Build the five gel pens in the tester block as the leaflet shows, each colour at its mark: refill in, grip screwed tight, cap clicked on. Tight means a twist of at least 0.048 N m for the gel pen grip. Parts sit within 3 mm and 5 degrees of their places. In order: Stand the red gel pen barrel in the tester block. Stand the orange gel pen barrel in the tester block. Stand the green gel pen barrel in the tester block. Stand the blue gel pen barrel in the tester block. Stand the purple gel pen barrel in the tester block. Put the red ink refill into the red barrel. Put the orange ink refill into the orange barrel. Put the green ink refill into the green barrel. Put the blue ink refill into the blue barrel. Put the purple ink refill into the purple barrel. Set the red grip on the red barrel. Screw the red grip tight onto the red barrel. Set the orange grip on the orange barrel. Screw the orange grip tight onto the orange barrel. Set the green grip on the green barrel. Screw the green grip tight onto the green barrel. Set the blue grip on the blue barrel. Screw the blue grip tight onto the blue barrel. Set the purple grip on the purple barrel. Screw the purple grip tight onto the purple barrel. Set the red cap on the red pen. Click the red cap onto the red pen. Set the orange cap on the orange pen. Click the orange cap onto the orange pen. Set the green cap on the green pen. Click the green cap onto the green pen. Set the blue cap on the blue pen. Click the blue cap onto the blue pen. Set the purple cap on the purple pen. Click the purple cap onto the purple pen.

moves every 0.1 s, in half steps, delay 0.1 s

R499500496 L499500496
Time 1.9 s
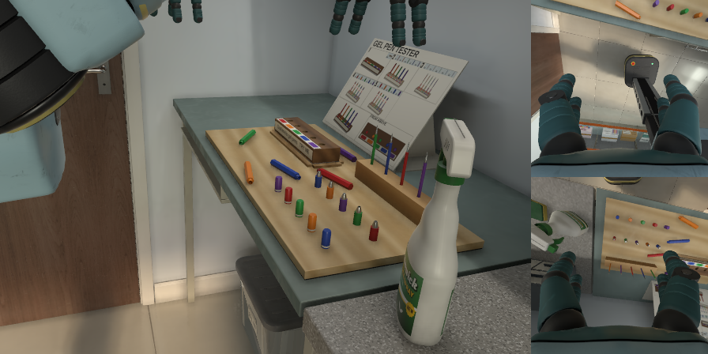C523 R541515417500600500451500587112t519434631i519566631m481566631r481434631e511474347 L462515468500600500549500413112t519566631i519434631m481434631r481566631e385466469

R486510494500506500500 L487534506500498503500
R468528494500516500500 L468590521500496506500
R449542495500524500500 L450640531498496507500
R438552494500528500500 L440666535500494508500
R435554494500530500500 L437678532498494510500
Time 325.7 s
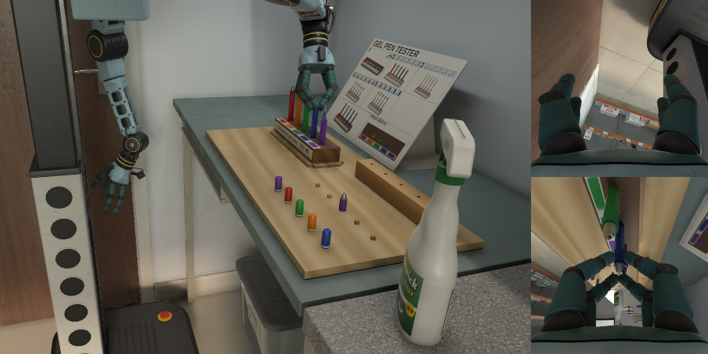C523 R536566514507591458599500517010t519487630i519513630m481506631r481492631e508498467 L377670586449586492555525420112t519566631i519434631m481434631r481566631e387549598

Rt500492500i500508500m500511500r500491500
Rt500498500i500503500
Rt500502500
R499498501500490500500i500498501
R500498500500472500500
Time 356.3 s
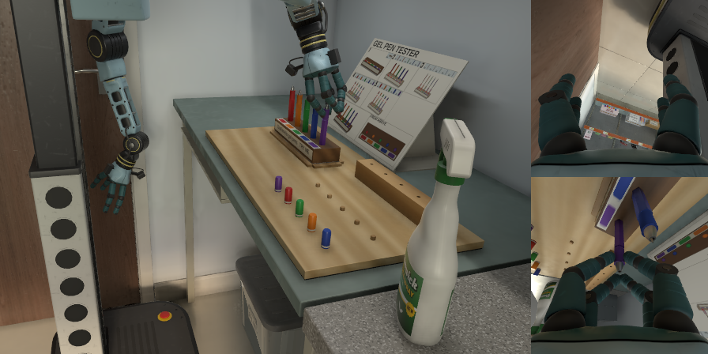C523 R543566503530591471571500571009t518487630i519512630m481506631r481495631e505495448 L378670586449586492555525420112t519566631i519434631m481434631r481566631e387549598

R482498498499658501500e508528560
R482498500500658500500e505526547
R481498503500658500500e501526534
R483498505499656499500e498520515
R484500506499656501500
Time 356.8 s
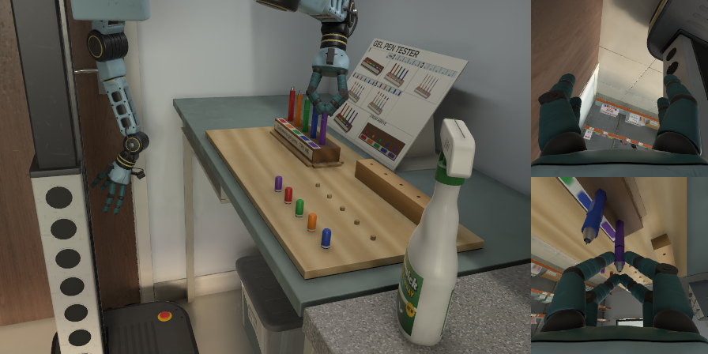C523 R539566502486591461594500467009t518487630i519512630m481506631r481495631e507500460 L378670586449586492555525420112t519566631i519434631m481434631r481566631e387549598

R490500509500656500500
R491500511500654500500
R494498508499630501500
R495498507499598501500t500505498i500491497m500490496r500510495
R497498503500538500500t500502500i500497499m500497499r500503499
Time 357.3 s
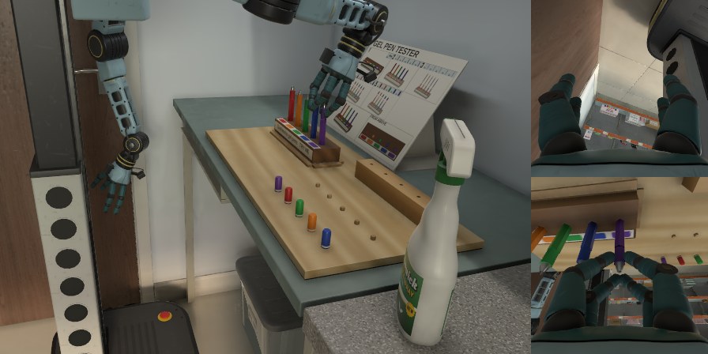C523 R536566505458591496509500400009t518487630i519513630m481506631r481495631e504505454 L378670586449586492555525420112t519566631i519434631m481434631r481566631e387549598

R499498499500480500500t500499500i500501500m500501500r500499500
R500500494500424500500t500497500i500503500m500503500r500497500e512486537
R502500493500388500500t500495500i500505500m500505500r500495500
R505498493500368500500t500494500i500506500m500509500r500489500
R507498493500358500500t500497500i500503500m500508500
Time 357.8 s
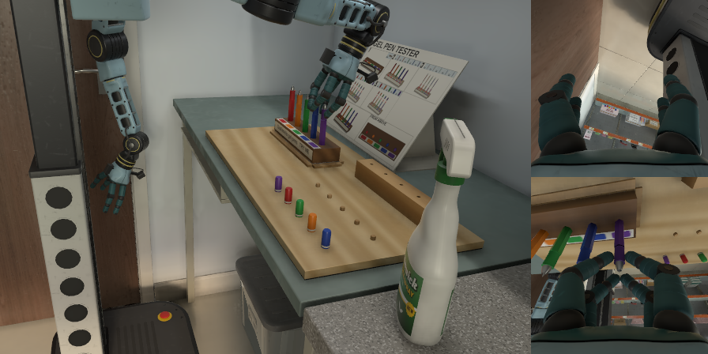C523 R536566505460591488529500404015t518484630i519516631m481510631r481492631e505504458 L378670586449586492555525420112t519566631i519434631m481434631r481566631e387549598

R507498493499356499500t500500501
R506498495499356499500i500499500m500503500e507478502
R507498496497356500500e504474486
R507498496499356501500e501474472
R507498499499356501500e496474457
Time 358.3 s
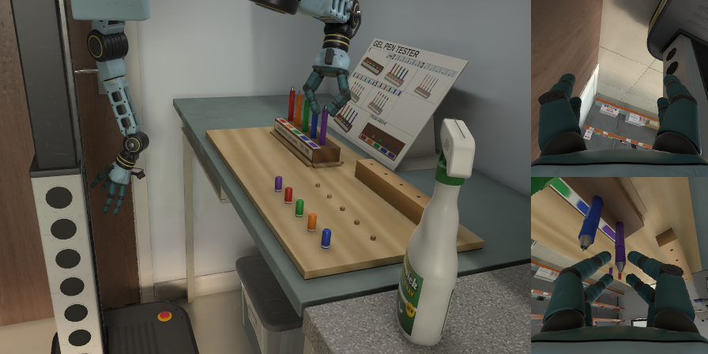C523 R539566503490591459596499474020t518482631i519518631m481518631r481483631e507500460 L378670586449586492555525420112t519566631i519434631m481434631r481566631e387549598

R506498500499356501500
R506498503500356500500
R504498504500356500500
R503498506500356500500e476476422
R501498507499356501500
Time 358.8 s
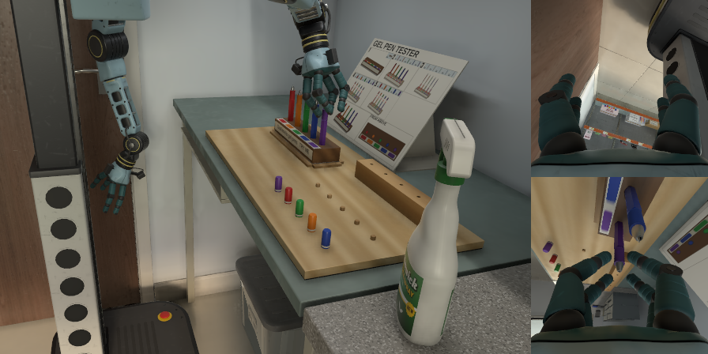C523 R542566504532591473566499575020t518482632i519518631m481518631r481482631e504494446 L378670586449586492555525420112t519566631i519434631m481434631r481566631e387549598

R500498508500356500500
R497500508500356500500e457474417
R497498508500356500500
R498498510501356499500
R497498511501356499500
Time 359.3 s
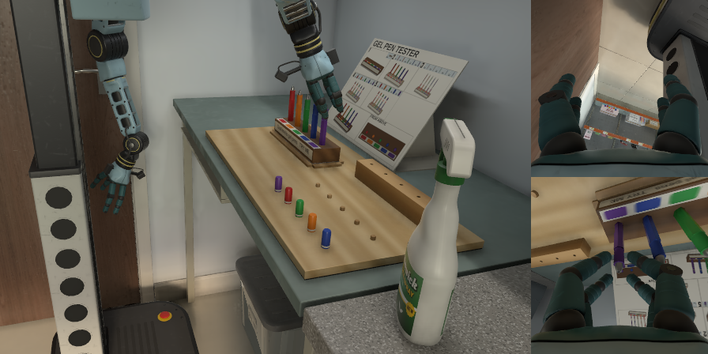C523 R542566506541591508480500598020t518482632i519518631m481518631r481482631e498490433 L378670586449586492555525420112t519566631i519434631m481434631r481566631e387549598

R497498511501362499500
R498496510503382497500
R498494507504410499500t500506500i500496501m500494500r500506500
R498496504503446500500
R497496503503476500500t500506500i500495500r500506500
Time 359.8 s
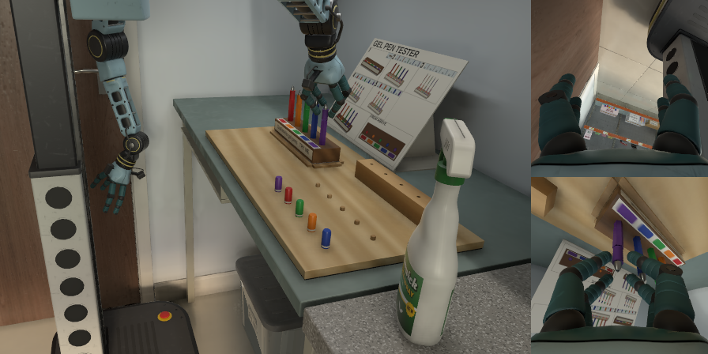C523 R541566509518591538409500542015t518485632i519516631m481516631r481485631e494489427 L378670586449586492555525420112t519566631i519434631m481434631r481566631e387549598

Rt500506500i500494500m500494500r500506500
Rt500501500i500499500m500494500r500506500
Ri500499499m500494500r500506500
R497500500t500500499m500494500r500505500
Rt500507498i500492497m500496498r500504498
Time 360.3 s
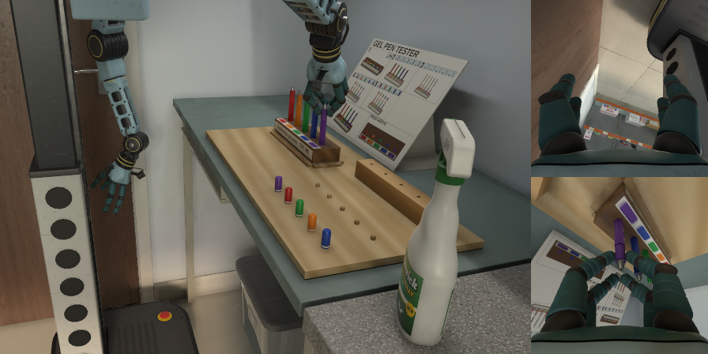C523 R541566509515590540407500536012t518487632i519515632m481508631r481492632e494489427 L378670586449586492555525420112t519566631i519434631m481434631r481566631e387549598

Rt500510496i500487495m500492495r500508495
Rt500512495i500483494m500488493r500512493
R499498499499514499500m500489494
R500498497499540499500t500510496
R502500496499576501500e504496504
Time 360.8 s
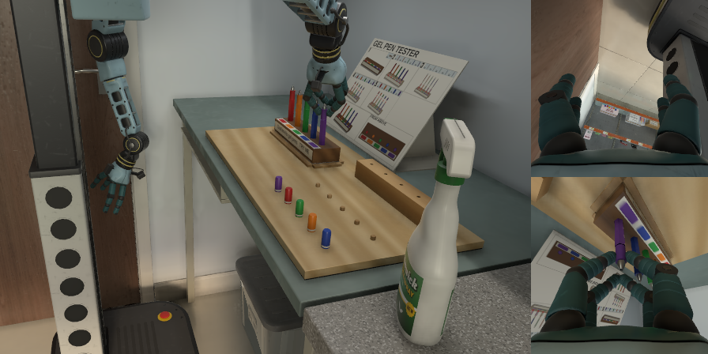C523 R541566509516590540407500538008t518490631i519514632m481506630r481494630e494489427 L378670586449586492555525420112t519566631i519434631m481434631r481566631e387549598

R505500493499612501500
R503498492500638500500
R505498490500652497500
R503498489502658496500e542514564
R501498489502660496500
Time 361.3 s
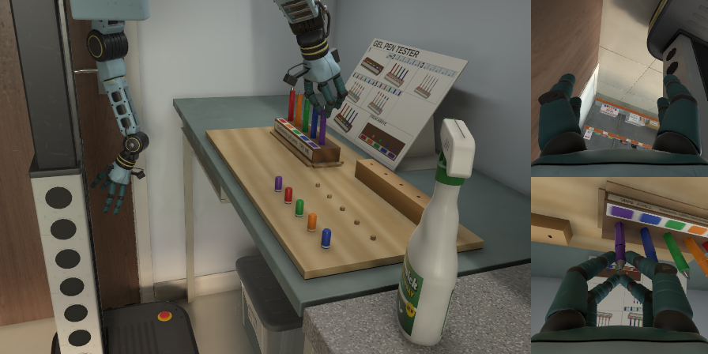C523 R543566507537591517457500590008t518489631i519514632m481506630r481495630e496489430 L378670586449586492555525420112t519566631i519434631m481434631r481566631e387549598

R498498489499660496500
R494498487497660497500
R491498490499660499500e535526595
R485498492499660499500e527526589
R483498493497658500500e519526580
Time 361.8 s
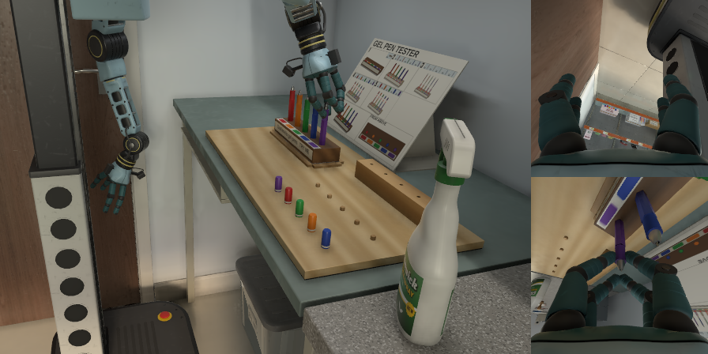C523 R543566503533591474562499578008t518489631i519514632m481506630r481495630e504494447 L378670586449586492555525420112t519566631i519434631m481434631r481566631e387549598

R482498498499658501500e511526566
R482500500499658501500e504526553
R483498502500658500500e501526537
R483498505500658500500e498524521
R484498506500658500500e496522504
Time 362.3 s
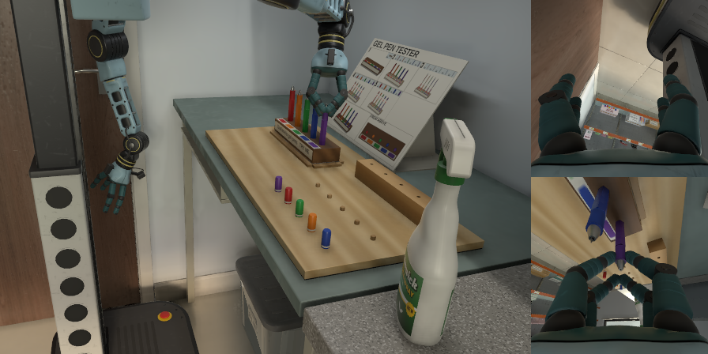C523 R539566502491591459598500478008t518489631i519514632m481506630r481495630e507499460 L378670586449586492555525420112t519566631i519434631m481434631r481566631e387549598

R487500509499658501500e493520490
R490500509499656501500e489518470
R494498511499642501500
R497498508499616501500
R497498503500568500500t500505498i500492497m500495497r500505497
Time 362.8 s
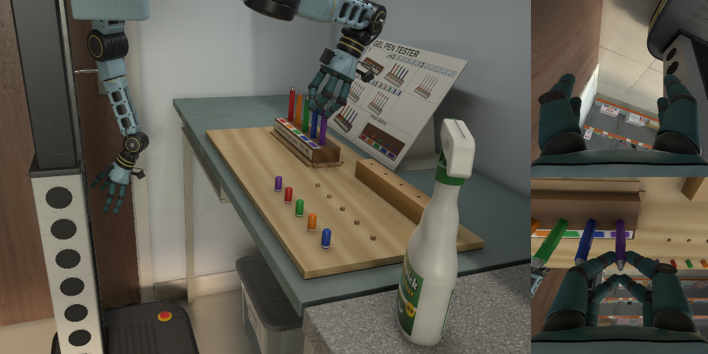C523 R536566505459591489525500403008t518489631i519514632m481506630r481495630e505503457 L378670586449586492555525420112t519566631i519434631m481434631r481566631e387549598

R497498500500510500500t499500500i500501500m500501500r500499500
R499500496500450500500t500498500i500502500m500502500r500498500
R502500493500404500500t500496500i500504500m500504500r500496500
R505500493500376500500t501493499i500507499m500509500r500490500
R507498493500362500500i500506499m500509500e512480540
